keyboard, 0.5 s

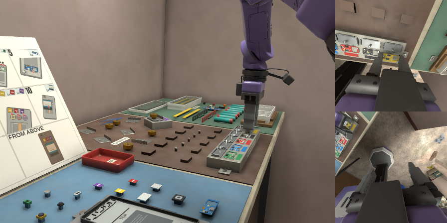R 509 -56 792, 0 100 0, 85 0 53, 94. L 245 206 832, 0 100 0, 42 0 91, 45. Base. Camera 252, 1 21 98, 100 -3 0

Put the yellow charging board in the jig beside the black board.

L> f6 x4
